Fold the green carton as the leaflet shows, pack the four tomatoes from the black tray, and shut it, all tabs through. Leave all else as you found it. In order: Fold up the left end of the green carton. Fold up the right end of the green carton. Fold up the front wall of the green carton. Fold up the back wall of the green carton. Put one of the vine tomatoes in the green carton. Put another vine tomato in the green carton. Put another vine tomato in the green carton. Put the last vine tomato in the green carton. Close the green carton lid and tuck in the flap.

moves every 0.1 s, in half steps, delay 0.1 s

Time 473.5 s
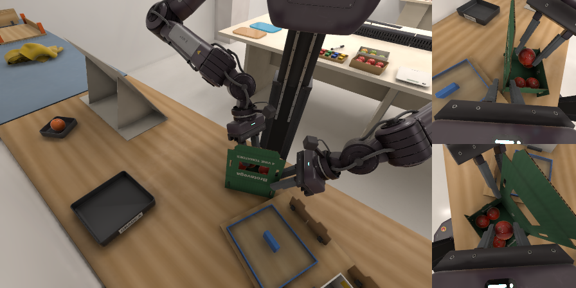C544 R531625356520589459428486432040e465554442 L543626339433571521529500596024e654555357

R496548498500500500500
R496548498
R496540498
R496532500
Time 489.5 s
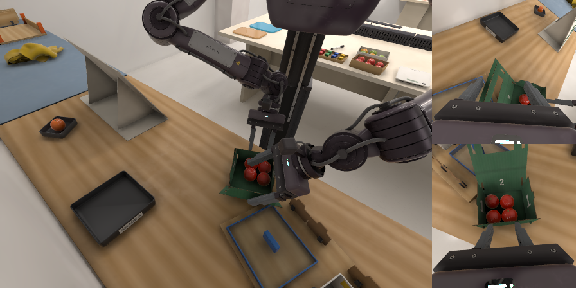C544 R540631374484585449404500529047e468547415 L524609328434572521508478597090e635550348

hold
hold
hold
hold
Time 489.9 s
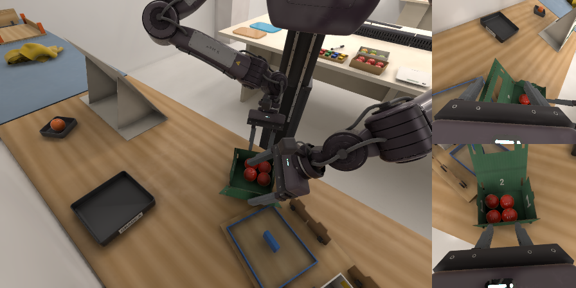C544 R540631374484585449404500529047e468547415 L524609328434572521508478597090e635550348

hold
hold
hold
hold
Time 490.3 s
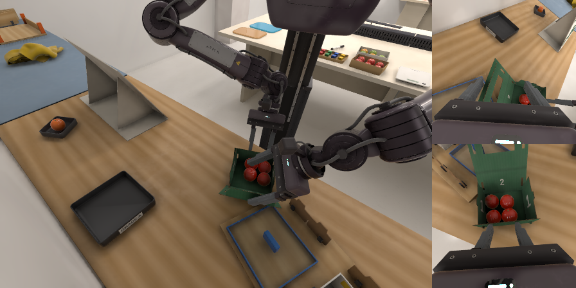C544 R540631374484585449404500529047e468547415 L524609328434572521508478597090e635550348

hold
hold
hold
hold
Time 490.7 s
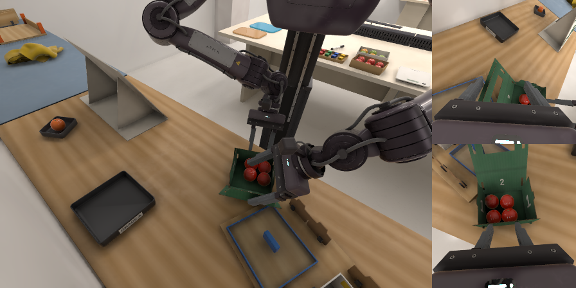C544 R540631374484585449404500529047e468547415 L524609328434572521508478597090e635550348

hold
hold
hold
hold
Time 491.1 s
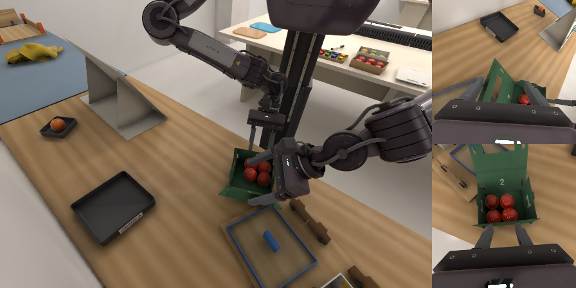C544 R540631374484585449404500529047e468547415 L524609328434572521508478597090e635550348

hold
R497476506500498500500 L499488494
R489454507500496500500 L496478483
R463462492e462482554 L493472475
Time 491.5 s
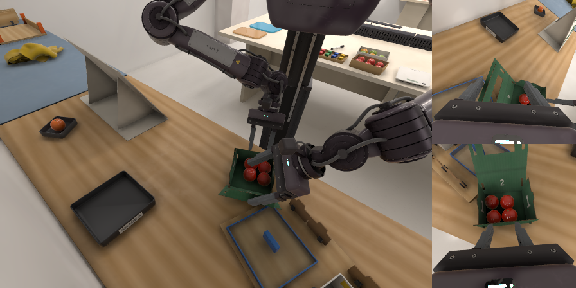C544 R540629374485585449404500529047e467547416 L523609327434572521508478597090e634550347

R434482475500498500500 L491474467e471484489
R423500468 L491482455
R431512465 L491492447500498500500
R458530474 L492496443
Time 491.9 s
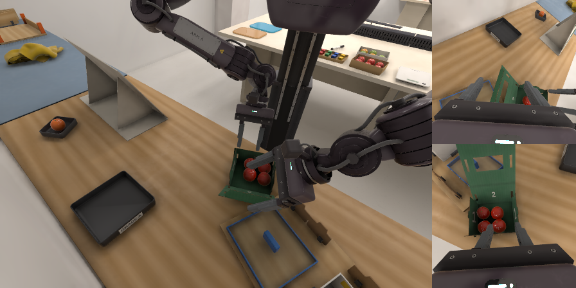C544 R527624370486585449404500527047e459541427 L521604319434572521508478597090e629546345

R488540485 L494498443500498500500
R511526491 L494498443
R523506494 L495504447500498500500
R524500497 L496522463
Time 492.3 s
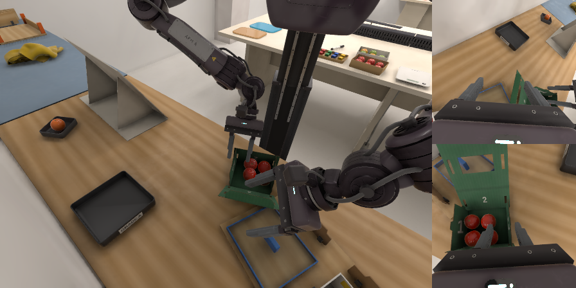C544 R523631365486585449404500527047e460542425 L519604304434572521506478597090e615537341

R520500498 L500540482
R514498499 L502542496
L504540502
R498498504 L503534506
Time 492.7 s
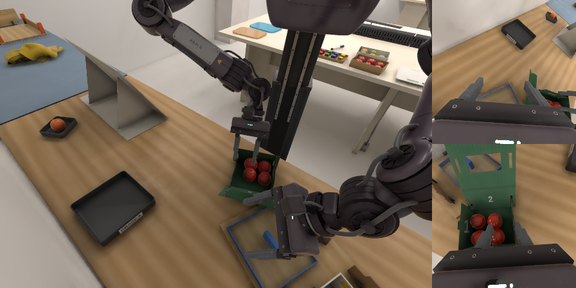C544 R526631364486585449404500527047e461543424 L518611300434572521506477597090e606535343

R487496509 L504522504
R490476515 L504510504
R506456521 L503500506
R539464534
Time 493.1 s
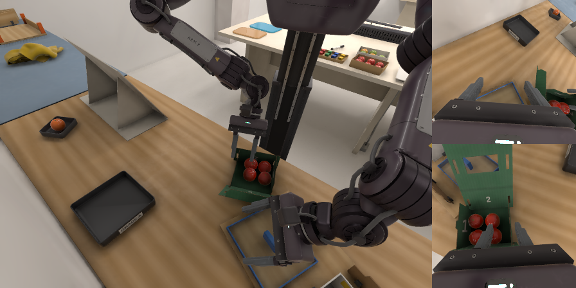C544 R525629365486585449404500527047e459541426 L518617299434572521506478597090e599535345

R568484545
R580500544
R574514540
R544532525
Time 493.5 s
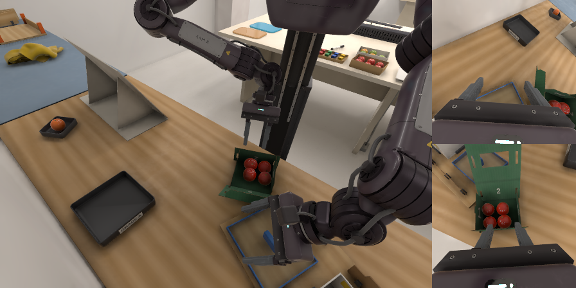C544 R537624374486585449404500527047e463545421 L518617300434572520506478597090e599535345

R513542507
R502528502
hold
R500500502
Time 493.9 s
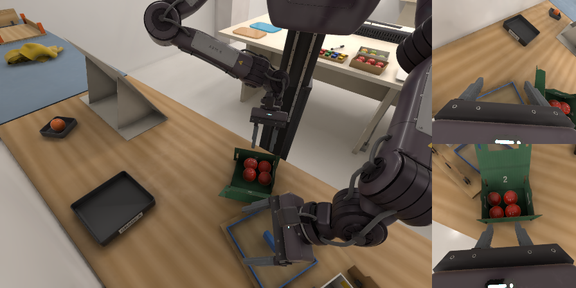C544 R542631376485585449404500527047e469547413 L518617299434572520506478597090e599535345

hold
R502500502
hold
hold
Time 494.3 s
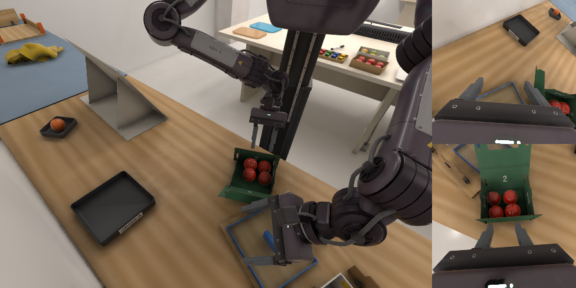C544 R542631376486585449404500527047e469547413 L518617300434572520506478597090e599535345

hold
hold
hold
hold
